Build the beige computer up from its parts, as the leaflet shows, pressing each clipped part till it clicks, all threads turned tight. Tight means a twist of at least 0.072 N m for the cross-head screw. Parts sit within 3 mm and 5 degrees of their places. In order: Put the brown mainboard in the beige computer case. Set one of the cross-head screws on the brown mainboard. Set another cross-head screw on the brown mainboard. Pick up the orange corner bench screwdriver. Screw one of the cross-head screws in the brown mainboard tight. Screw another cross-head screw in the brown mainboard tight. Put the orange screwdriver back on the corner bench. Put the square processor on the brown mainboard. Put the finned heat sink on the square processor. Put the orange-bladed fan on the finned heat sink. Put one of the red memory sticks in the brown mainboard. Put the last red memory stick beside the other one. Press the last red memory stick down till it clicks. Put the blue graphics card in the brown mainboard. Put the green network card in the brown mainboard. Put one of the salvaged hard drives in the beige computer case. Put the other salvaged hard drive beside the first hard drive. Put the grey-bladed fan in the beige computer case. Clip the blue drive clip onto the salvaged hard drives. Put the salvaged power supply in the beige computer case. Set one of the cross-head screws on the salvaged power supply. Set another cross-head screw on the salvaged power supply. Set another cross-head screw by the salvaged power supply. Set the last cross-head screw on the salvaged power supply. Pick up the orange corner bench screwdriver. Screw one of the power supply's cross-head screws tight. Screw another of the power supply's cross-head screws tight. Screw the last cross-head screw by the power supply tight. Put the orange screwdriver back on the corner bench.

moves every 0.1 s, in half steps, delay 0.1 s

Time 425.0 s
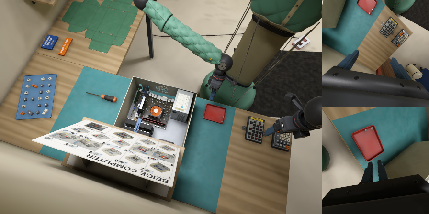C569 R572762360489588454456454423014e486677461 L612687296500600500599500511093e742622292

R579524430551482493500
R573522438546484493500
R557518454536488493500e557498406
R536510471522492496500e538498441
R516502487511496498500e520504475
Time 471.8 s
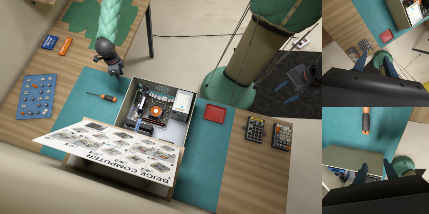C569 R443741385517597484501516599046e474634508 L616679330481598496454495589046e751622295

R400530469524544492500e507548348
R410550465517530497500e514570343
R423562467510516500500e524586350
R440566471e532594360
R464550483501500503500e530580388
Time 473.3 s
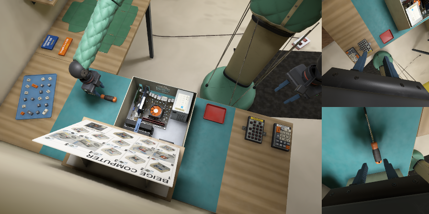C569 R414758373519598494530500595046e476647471 L616680330481598496454495589046e751621295

hold
hold
hold
R503528502
R505560503500498500500
R508580506500496500500
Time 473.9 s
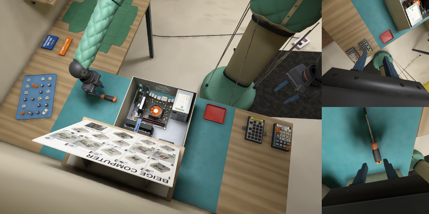C569 R414759374519598494530500595046e477648470 L616679329481598496454495589046e751621295

R507574507
R511566505e541584414
R512550501
R510534500
R512520501
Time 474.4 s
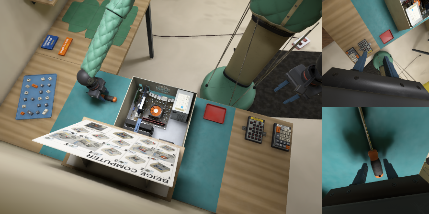C569 R416779374520598494529500596046e480660464 L616680329481598496454495589046e751621295

R514510497
hold
R515498496
R515496496500496500460
R512496496500496500460
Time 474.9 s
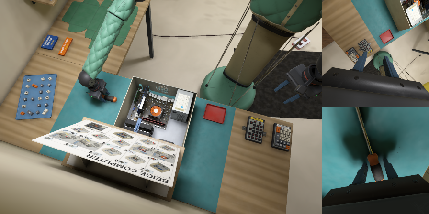C569 R416782375519598494529500596046e481663463 L616680329481598496454495589046e751621295

R512496496501498498460
hold
R517496497500498500490
R517496497500498500490
R515496496500498500490
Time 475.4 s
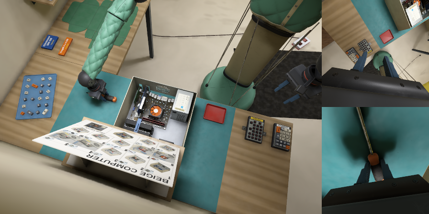C569 R416782375520598494529500596031e481663463 L616680329481598496454495589046e751621295

hold
hold
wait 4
R518496495
R519496493
hold
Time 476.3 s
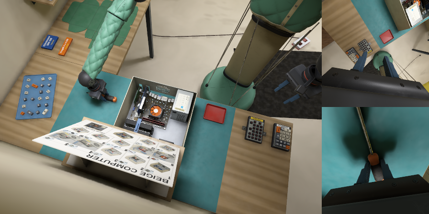C569 R416782374520598494529500596031e481663463 L616680329481598496454495589046e751621295

R515496496
hold
hold
R508466498 L495504504506496502500
R511436498 L487510508511494502500
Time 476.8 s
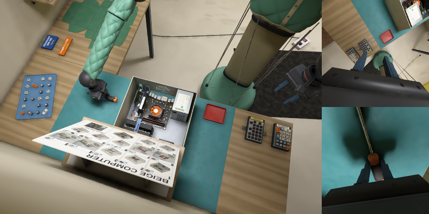C569 R417782374520598494529500596031e481663463 L616680329481598496454495589046e751621295

R515402496500500500500e497476479 L483512508513494502500
R528390495499500497500e495464489 L483512508513494502500
R541382494499504494500e494460498 L484512509513492502500
R564390490497506491500e494470506 L484512509512492503500
R576396488495506489500e496472509 L483512508512494503500
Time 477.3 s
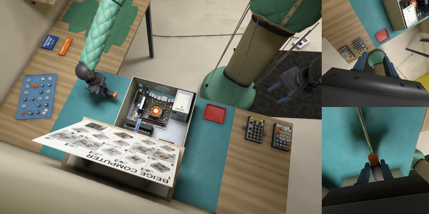C569 R422759373521597493530501596031e476646475 L611683331480598506449485585046e747623293

R583398488495508489500 L483514508513494502500
R592406485496508488500 L481512507513492502500
R603420483496508485500 L481512507513492502500
R613438483494508484500e499496497 L483512508512494503500
R621452483495508482500 L483512508512494503500
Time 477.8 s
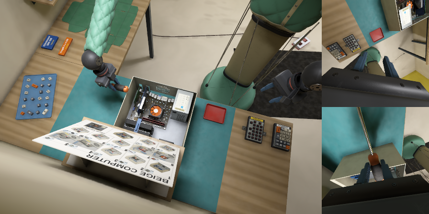C569 R444735369530594487536502593031e473634489 L605686333477596515444474579046e743626292

R629464481495508482500 L483512508512492503500
R632474480495510482500e501518488 L483512508513492502500
R632478480495510482500e500516478 L483512508513494502500
R630478479495508482500e501516481 L481510507512494503500
R629478481494508484500e501520474 L483510508512492503500
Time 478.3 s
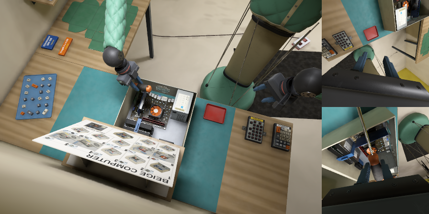C569 R476726364542588479544501590031e473632495 L599689335474593525440464572046e740630291

R630480479494508484500e501524474 L484514509513492502500
R633476479495510482500e501520474 L483510508513494502500
R632482480495510482500e501528470 L483516508513494502500
R630478479494508484500e501520467 L481510507512492503500
R627480480494508484500e501518462 L483512508512492503500
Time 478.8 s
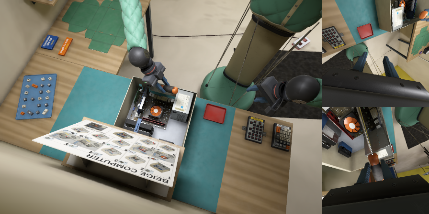C569 R509721359552580471551498586031e473632495 L594692337471589534436455563046e736634290

R632480480495508482500 L481512507514492505500
R627474480495508482500 L481506507512494503500
R629480481497510483500 L483512508513494502500
R632478480495510482500e504524452 L482512509513494502500
R627480480493510478500e505534453 L483512508513492502500
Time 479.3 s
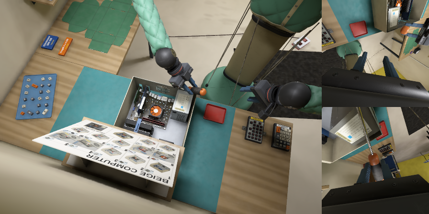C569 R542716353561570464556493582031e473634488 L588695339467584542434447553046e733639290

R630484479494510474500e506550456 L483510508513492502500
R617486480493512471500e509568462 L482510505512492503500
R608488484493512471500 L481510507512494503500
R576494488496508478500 L489508505
R545494494496504488500 L498500503
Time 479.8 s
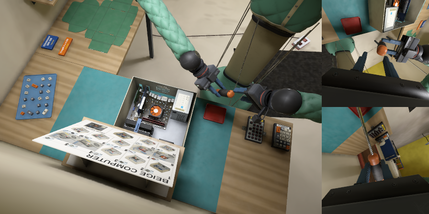C569 R572712348572552454562484577031e475640477 L582699341463578550431441542046e730644289

R518496498499502494500
hold
R506498499
hold
R506500499
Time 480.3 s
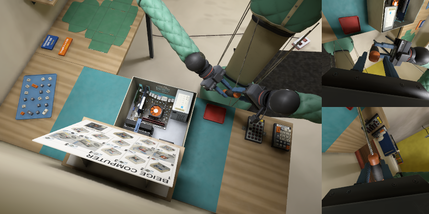C569 R578711347574547452562481576031e475644475 L582699341462578550432440541046e730644289

hold
R503500502
R501500503
L505498503
hold
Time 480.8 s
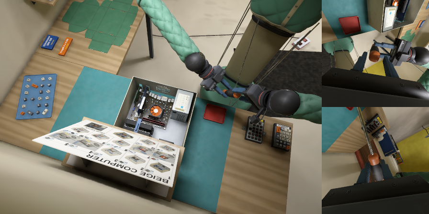C569 R577711347574547452562481576031e475644476 L582699341462578550432440541046e730644289

hold
hold
L496522509
L487542520497500501500e440520493
R504500501 L484544523
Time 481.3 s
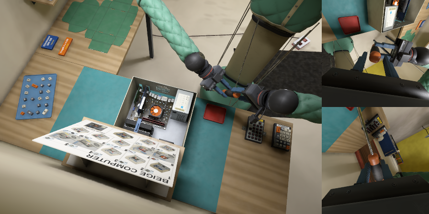C569 R577711348574547452562481576031e475644476 L581701343462578550432440541046e729645289

L489530519
L498516511
hold
hold
L504500501500500500460
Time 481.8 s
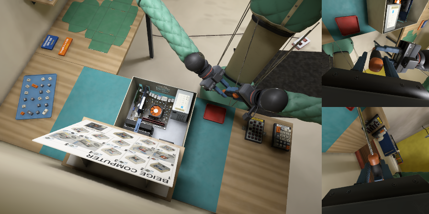C569 R577711348574547452562481576031e475644476 L578707346462578549432440542046e724647289

L504500501500500500460
L503500499500500500460
L503500499500500500466
hold
hold
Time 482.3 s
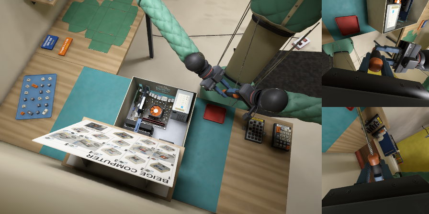C569 R577711348574547452562481576031e475644476 L578707346462578550432440542028e724647289

hold
hold
R504498501499500502518
hold
hold
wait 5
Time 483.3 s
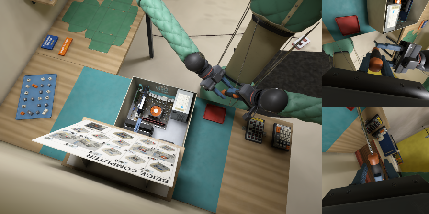C569 R577711348574547452562481576049e475644476 L578707346462578549432441542028e724647289

R496492507 L518494481493500496500
R474480521 L543488444482500488500
R457468531 L561482418473500479500e499452494
R454466536 L566482410471500478500e498452496
R467472528 L566480407470500477500e495456497
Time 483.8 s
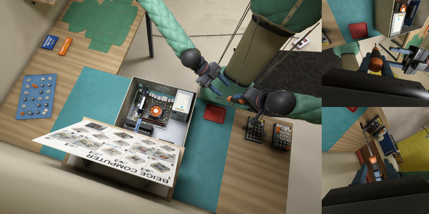C569 R571708351574547452562481576049e474644484 L585705335469586540427451548028e729641289

R484486513 L567480405471500475500e491456496
L569482402471500475500
L569482402470500477500
L567478405470500477500
L567478408470500477500e481468497
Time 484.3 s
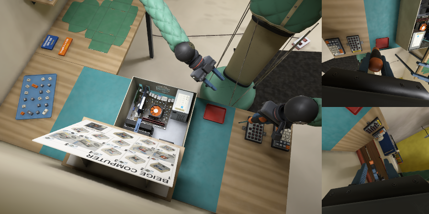C569 R566704355574547452562481576049e474644491 L602700311488598515420481557028e737629290

L554480428476500482500e475474495
L529488464e467490492
Le463502490
hold
hold
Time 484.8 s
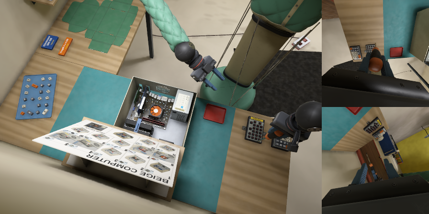C569 R566704355574547452562482576049e474643491 L612697296500600500419500559028e741624291

hold
hold
R507498500
hold
L504498501
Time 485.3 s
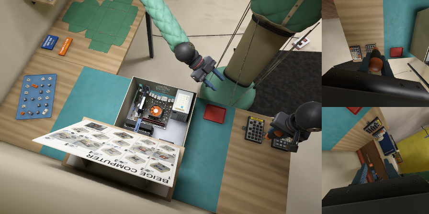C569 R566704355574547452562481576049e474643491 L612697296500600500419500559028e741624291

hold
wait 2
B500497502
B500492505
B500487508
B499481512
